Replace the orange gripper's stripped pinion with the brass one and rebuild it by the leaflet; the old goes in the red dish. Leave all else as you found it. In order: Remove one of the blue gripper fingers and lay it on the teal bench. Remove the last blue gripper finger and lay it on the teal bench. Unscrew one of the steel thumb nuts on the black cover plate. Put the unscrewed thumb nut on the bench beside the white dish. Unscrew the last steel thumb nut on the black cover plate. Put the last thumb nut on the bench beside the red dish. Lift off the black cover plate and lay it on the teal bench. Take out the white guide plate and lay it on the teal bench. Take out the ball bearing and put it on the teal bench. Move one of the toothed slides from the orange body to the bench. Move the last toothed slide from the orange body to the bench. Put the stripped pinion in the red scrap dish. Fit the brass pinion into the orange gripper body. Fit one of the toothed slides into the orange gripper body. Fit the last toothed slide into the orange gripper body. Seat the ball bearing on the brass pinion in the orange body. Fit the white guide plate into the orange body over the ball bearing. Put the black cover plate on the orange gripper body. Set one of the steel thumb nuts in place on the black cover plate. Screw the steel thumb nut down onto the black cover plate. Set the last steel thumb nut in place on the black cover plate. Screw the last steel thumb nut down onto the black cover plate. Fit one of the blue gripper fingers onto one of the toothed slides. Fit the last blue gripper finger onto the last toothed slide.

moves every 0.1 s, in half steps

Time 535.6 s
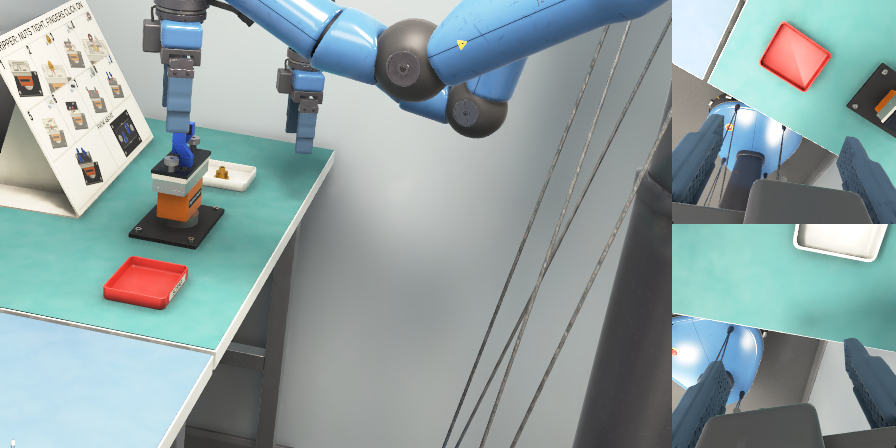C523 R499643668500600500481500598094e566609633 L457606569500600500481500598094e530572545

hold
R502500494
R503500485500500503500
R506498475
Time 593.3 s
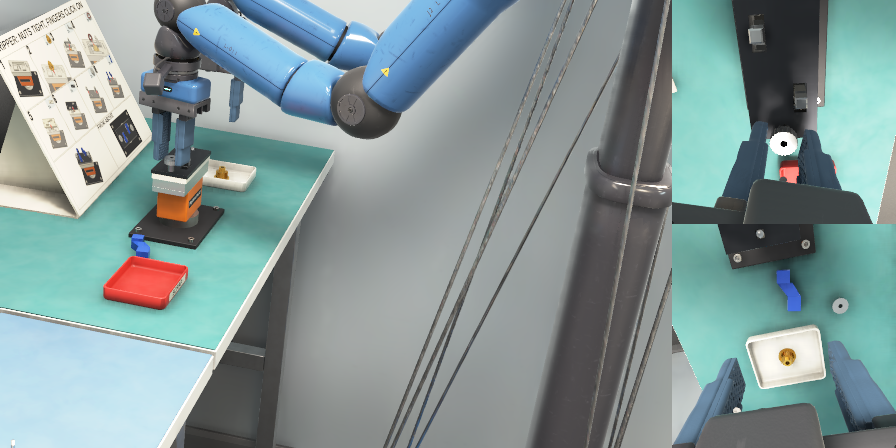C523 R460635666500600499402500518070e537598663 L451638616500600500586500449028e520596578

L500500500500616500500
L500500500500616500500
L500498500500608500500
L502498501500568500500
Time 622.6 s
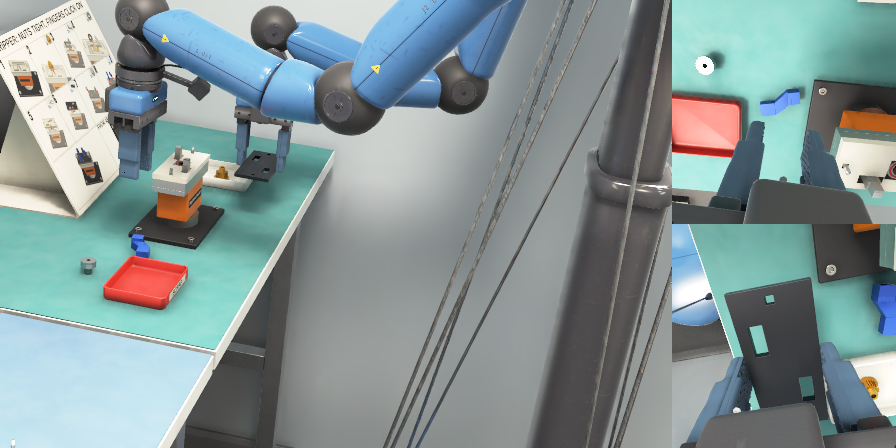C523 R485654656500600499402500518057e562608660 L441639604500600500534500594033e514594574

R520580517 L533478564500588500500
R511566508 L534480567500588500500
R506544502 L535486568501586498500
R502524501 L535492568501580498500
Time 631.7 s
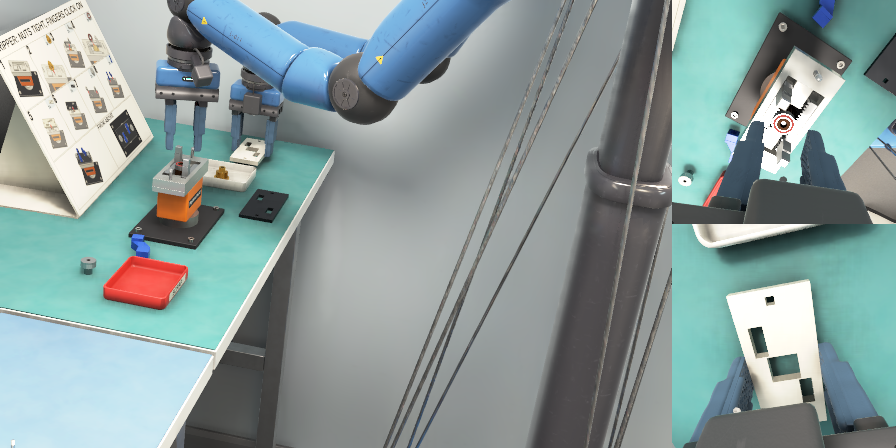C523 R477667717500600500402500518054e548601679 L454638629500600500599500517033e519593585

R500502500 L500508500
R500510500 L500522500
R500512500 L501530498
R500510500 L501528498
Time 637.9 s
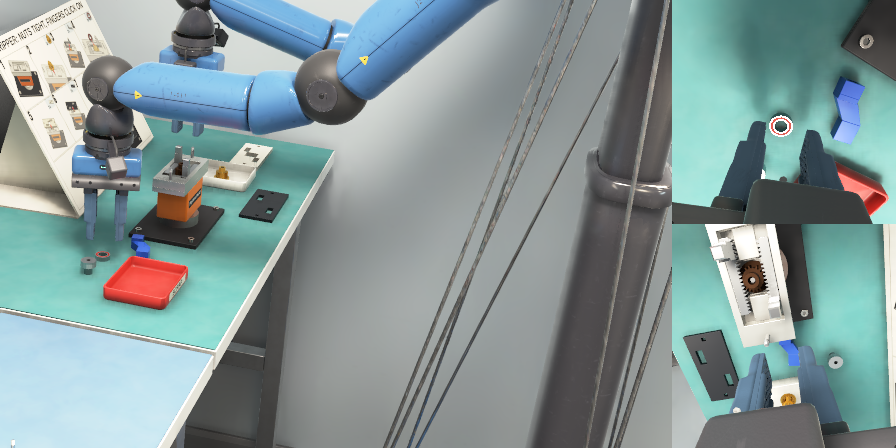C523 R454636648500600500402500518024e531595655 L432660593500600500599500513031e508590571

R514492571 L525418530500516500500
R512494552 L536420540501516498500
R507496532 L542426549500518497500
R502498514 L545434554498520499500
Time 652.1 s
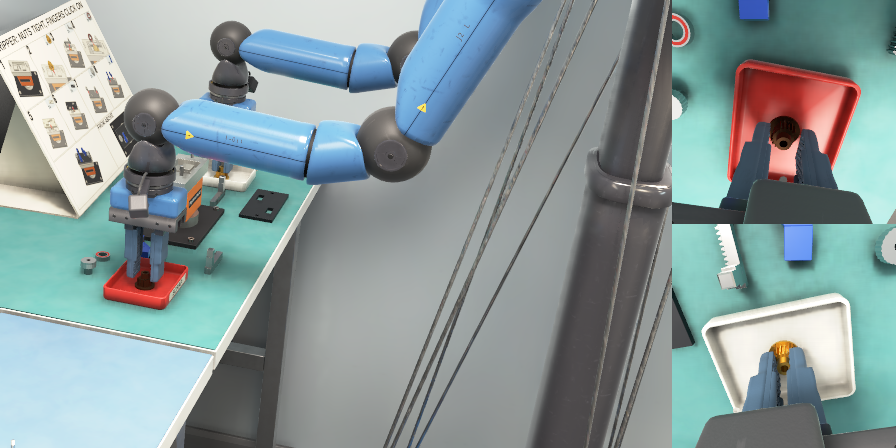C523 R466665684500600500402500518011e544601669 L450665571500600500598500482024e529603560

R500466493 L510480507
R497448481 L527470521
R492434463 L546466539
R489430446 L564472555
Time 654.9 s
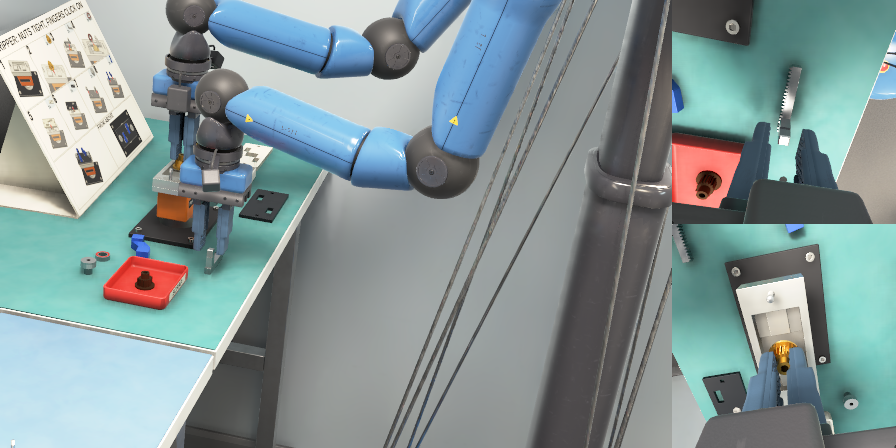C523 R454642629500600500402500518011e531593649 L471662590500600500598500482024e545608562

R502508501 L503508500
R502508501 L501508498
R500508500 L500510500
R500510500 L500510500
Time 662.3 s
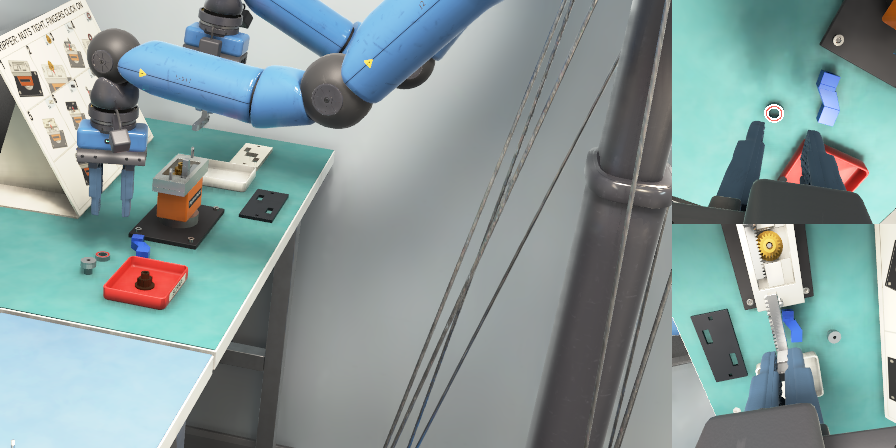C523 R459627649492600500402492518008e538599658 L432655593501600500599499512032e509591571

R457506426499500487500 L484570484499488502500
R461530437500500486500 L493552493
R475550456 L498530499
R490552476 L500512503
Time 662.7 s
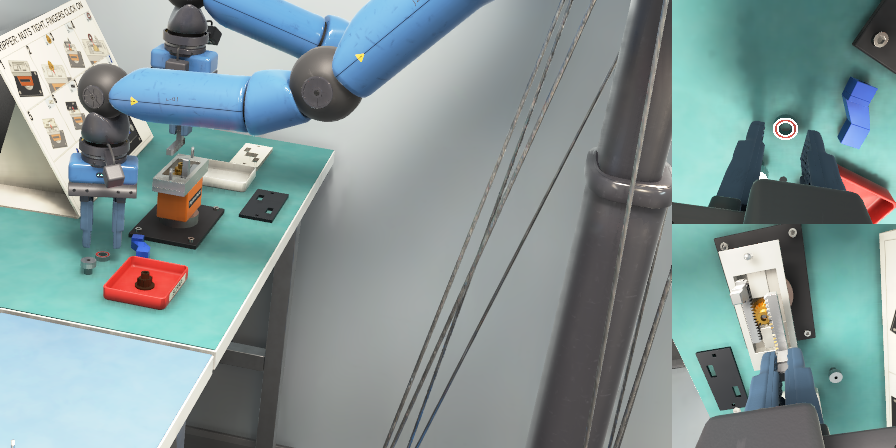C523 R451636636501600500402501518008e528592651 L431665591500600500599500516032e506589571

R500538493 L503502502
R503522500
R502510501500500500500 L502500501500498500500
L500500500
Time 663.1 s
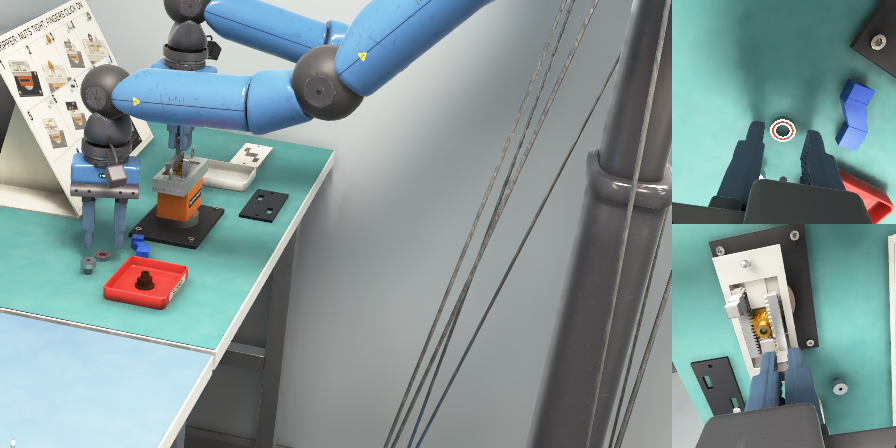C523 R452640636500600500402500518008e529593651 L431665592500600500599500517032e506589571

hold
hold
L500502500
R502500501 L502506501
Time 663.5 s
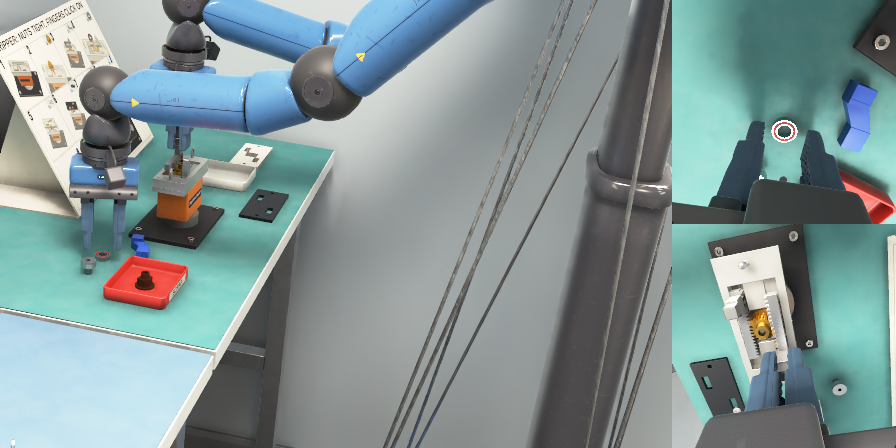C523 R451640636500600500402500518008e529593651 L431666592500600500599500517032e506589571

R502504501 L502508501
R502508501 L500510500
R500510500 L500510500
R500510500 L501510498
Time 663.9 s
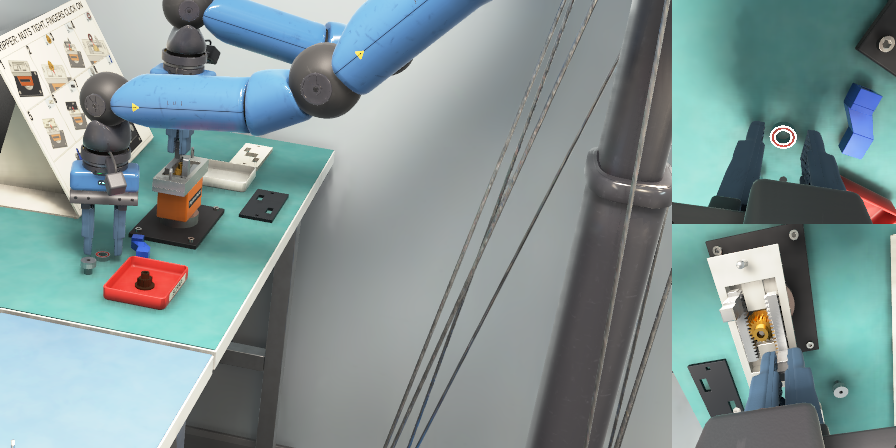C523 R451642636500600500402500518008e529593651 L431668592500600500599500517032e505588571

R500510500 L500510500
R500508500 L500512500
R500506500 L500508500
hold
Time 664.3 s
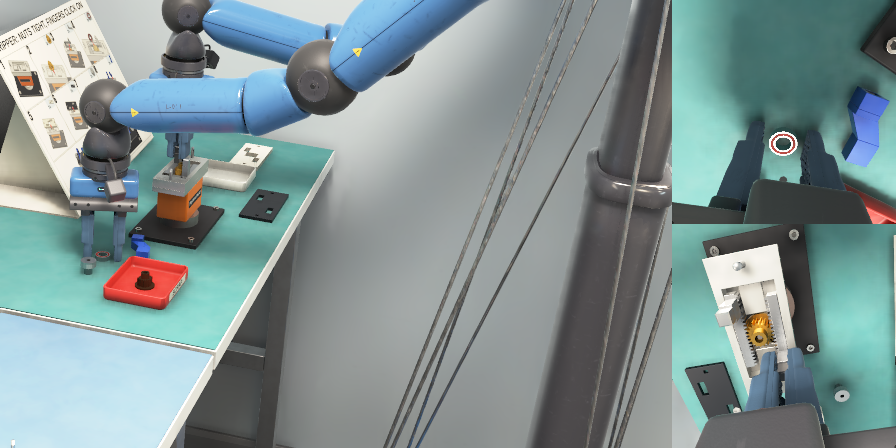C523 R451644636500600500402500518008e529593651 L431670592500600500599500517032e504587571

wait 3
R502502501500500500540 L500500500500500500468
R502502501500500500540
R500502500500500500540
R500502500500500500540
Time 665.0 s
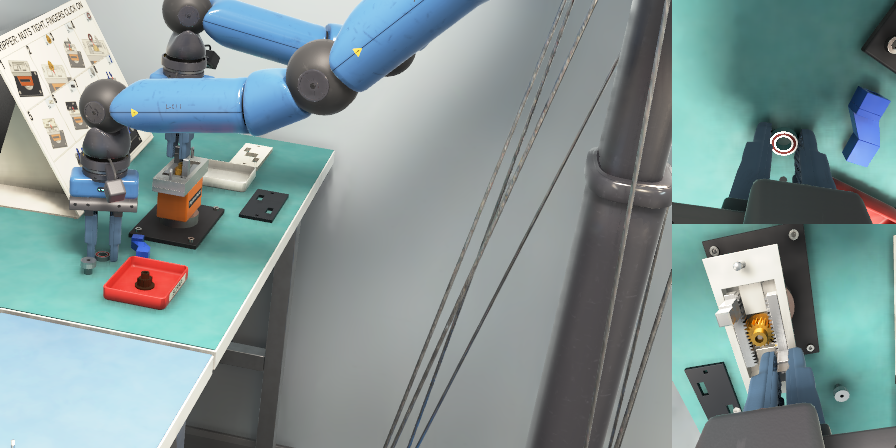C523 R451644636500600500402500518017e529593651 L431670591500600500599500517021e504587571

R500500500500500500540
R500498500500500500537
hold
hold
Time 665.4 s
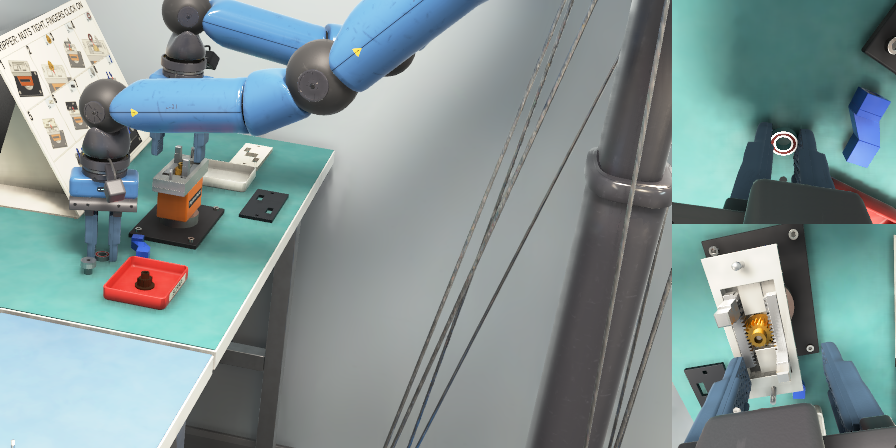C523 R451644636500600500402500518067e529593651 L431670592500600500599500517021e504587571

hold
hold
R502496501 L502496501
R502490501 L502492501
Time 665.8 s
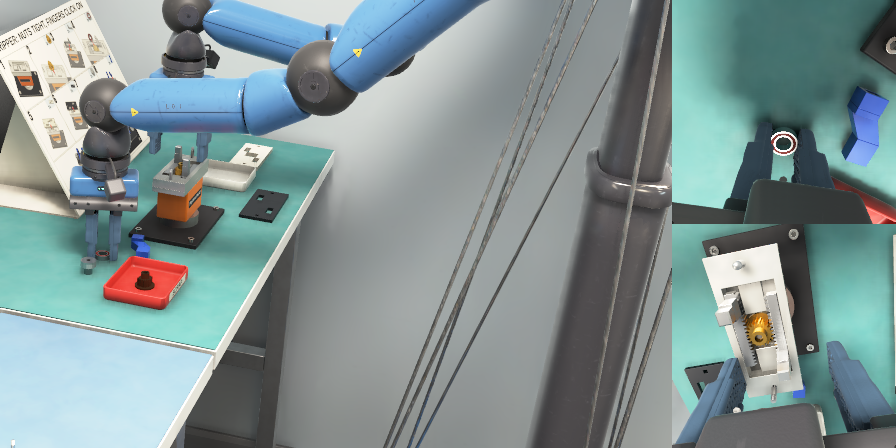C523 R451643636500600500402500518068e529593651 L431670592500600500599500517021e505587571

R505484513 L502476501
R512482535 L503450502
R523490562 L509426511
R529502584 L517408524
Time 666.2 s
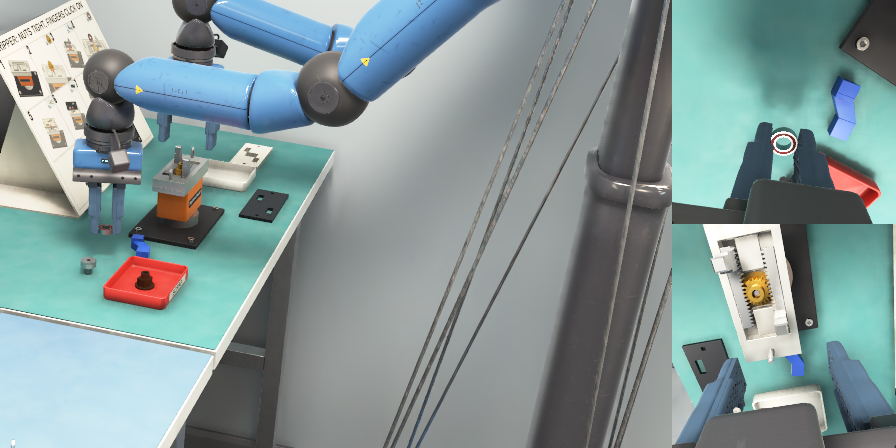C523 R454641644500600500402500518068e532595655 L431660593500600500599500517021e508590571

R533512596 L526406540
R533518599 L534412556
R532520598 L542428569
R532524598 L549444580
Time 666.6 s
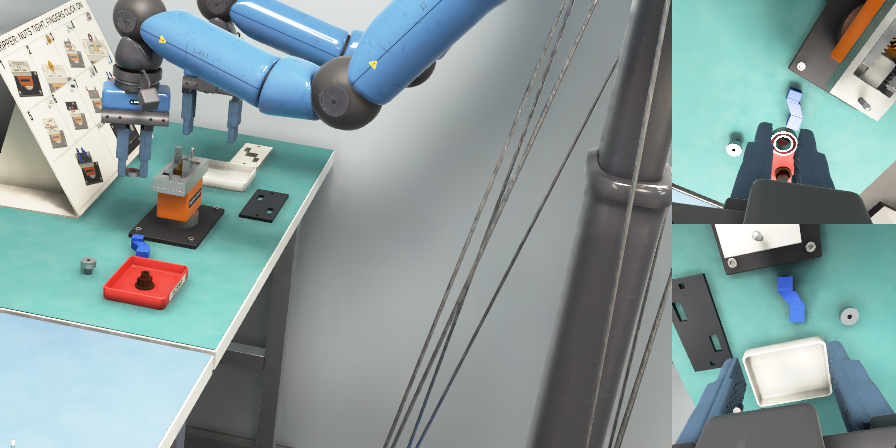C523 R461645668500600500402500518068e539600663 L440639606499600500599501517021e513592575

R532526598 L554460587
R531528595 L556478590
R531528595 L551500584
R531530595 L542522569
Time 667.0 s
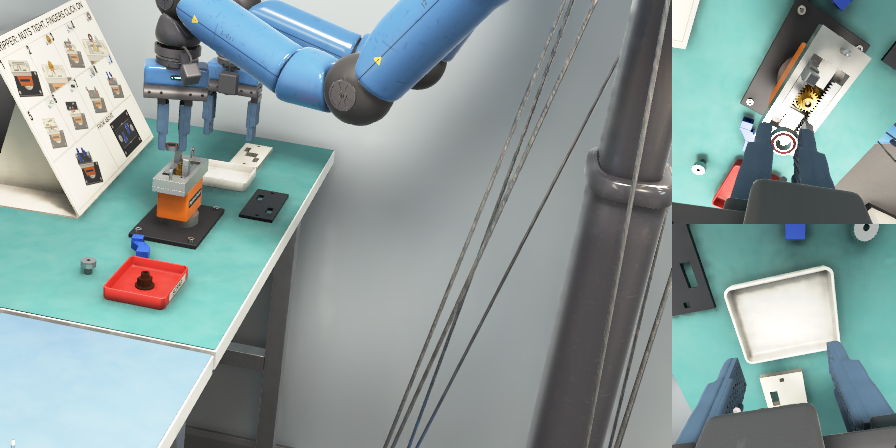C523 R468651690500600499402500518068e545602670 L451637625500600499599500517021e517593583

R532534593 L530532545
R531536592 L513530519
R528538585 L500522503
R524538578
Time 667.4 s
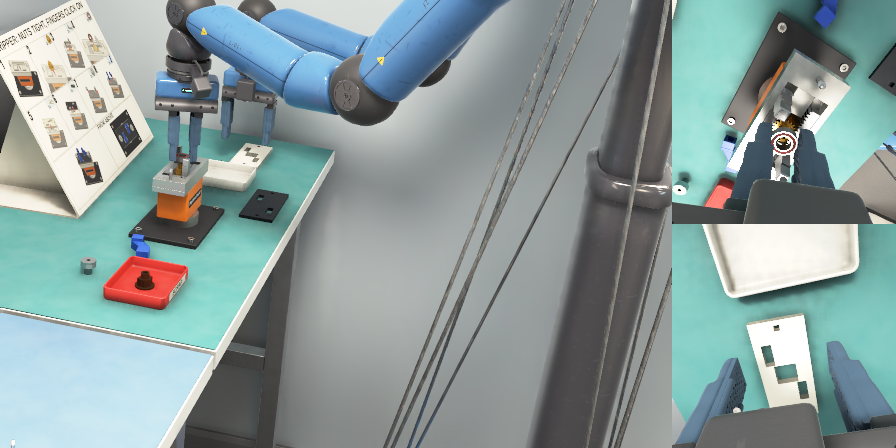C523 R475660710500600499402500518068e547602676 L454642629500600500599500517021e519593585

R519536560
R512528535
R506518516 L503500500
hold
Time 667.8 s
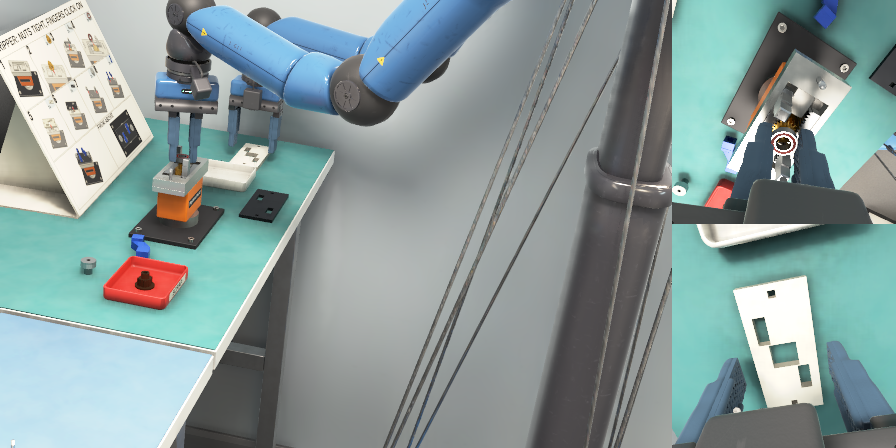C523 R477665717500600500402500518068e547601679 L454642629500600500599500517021e519593585

hold
hold
hold
hold
R500500500
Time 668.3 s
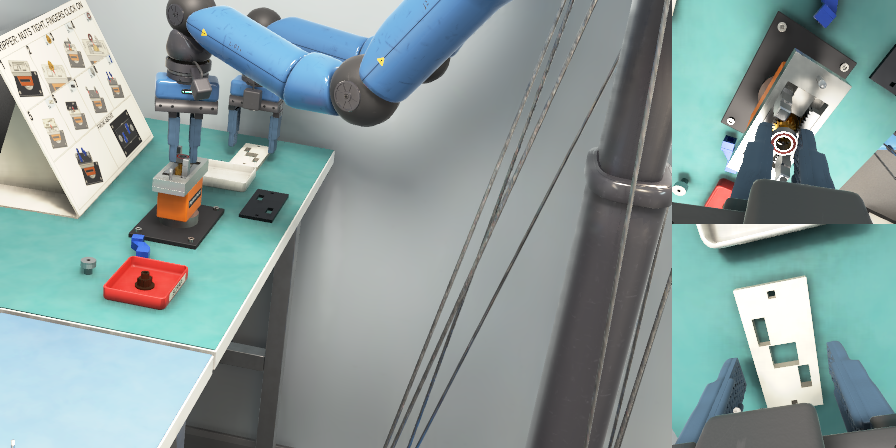C523 R477665717500600500402500518068e547601679 L454642629500600500599500517021e519593585

R500504500 L500502500
R500508500 L498504499
R500510500 L498504499
R500510500 L500504500
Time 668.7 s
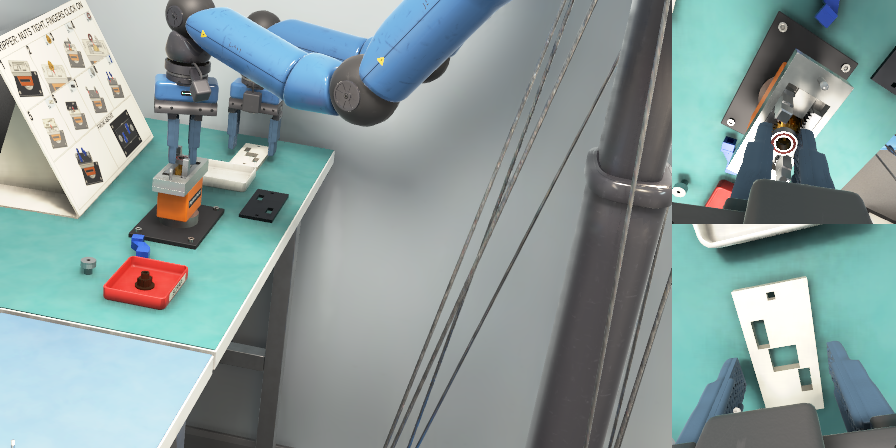C523 R477667717500600500402500518068e547601679 L454643629500600500599500517021e519593585

R500510500 L500504500
R500510500 L497502500
R500512500 L501502498
R500510500 L507502497
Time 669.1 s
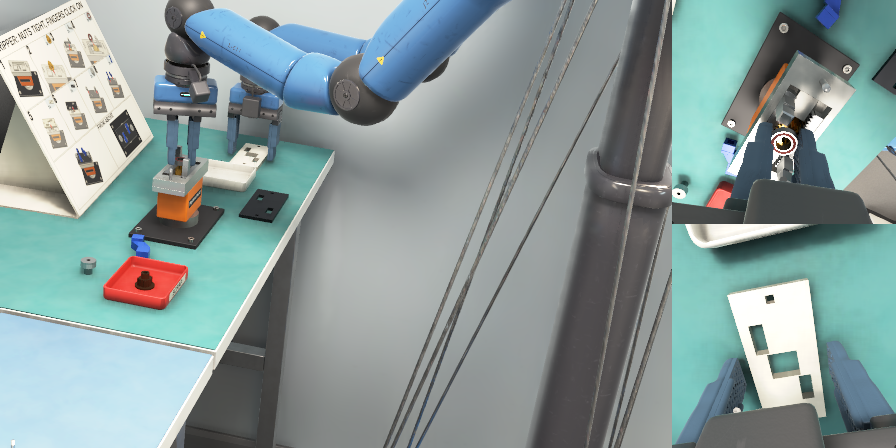C523 R477669717500600500402500518068e547601680 L453644629500600500599500517021e519593585

R500504500 L504502498
L497500498
R501500498 L499498502
L504498505
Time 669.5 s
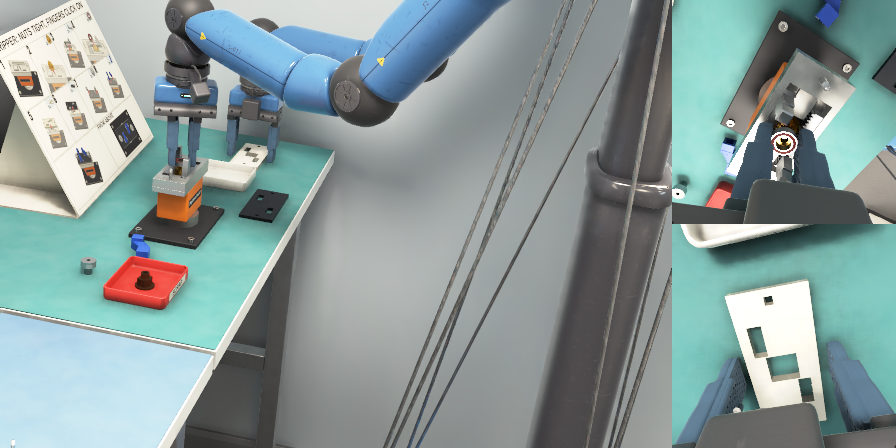C523 R477670717500600500402500518068e547601680 L454644629500600500599500517021e519593584

L503500500
L501500496
L500498500
L499498504
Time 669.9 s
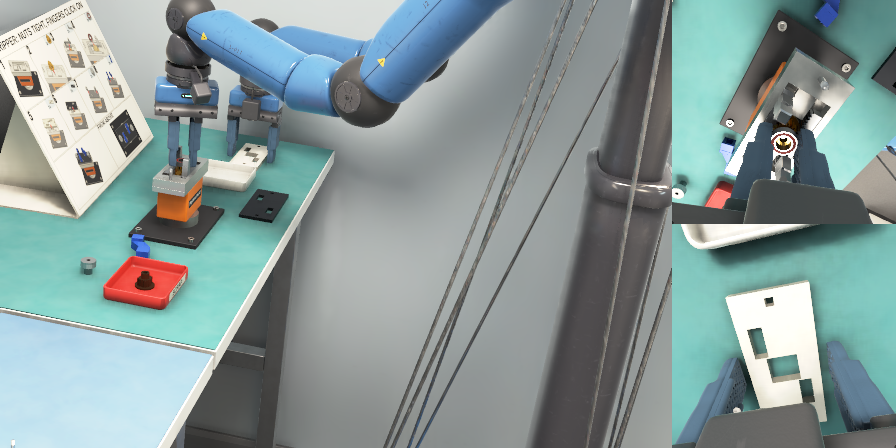C523 R477670717500600500402500518068e547601679 L454644629500600500599500517021e520594584

hold
L501502498
L500504497
L500506497
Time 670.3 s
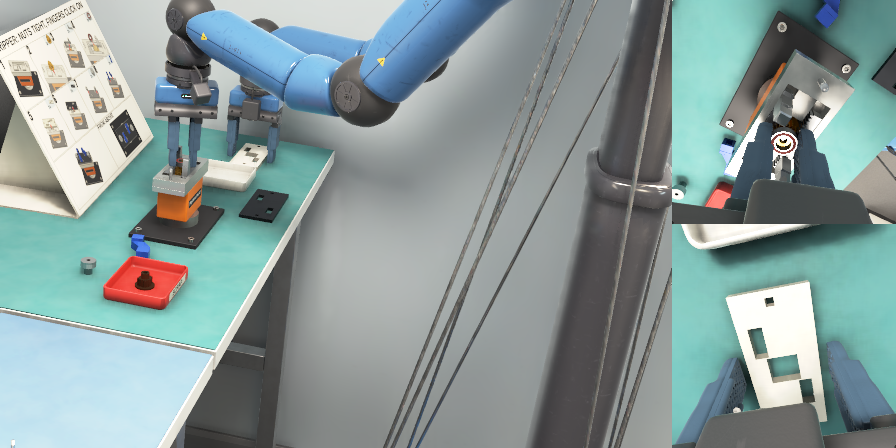C523 R477670717500600500402500518068e547601679 L454644629500600500599500517021e519594584

L500506500
L502508501
hold
L501500498
hold
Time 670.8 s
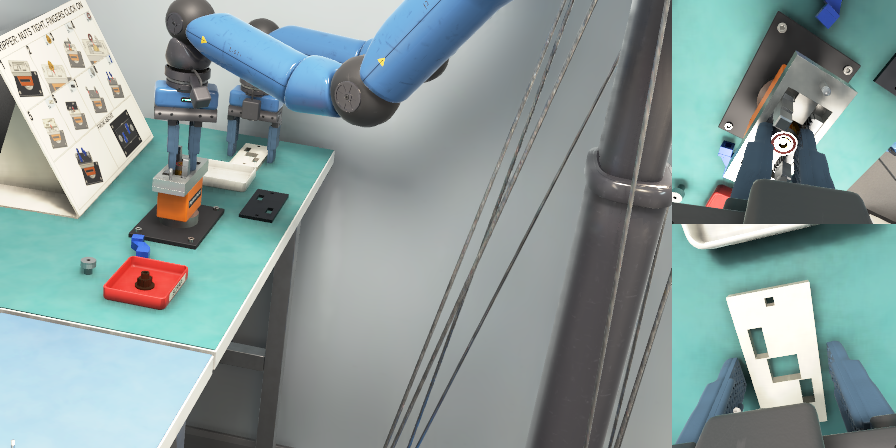C523 R477670717500600500402500518068e547601679 L454646629500600500599500517021e520594584

hold
R500500500500500500460 L500500500500500500510
R500500500500500500460
R500498500500500500460
R500498500500500500460
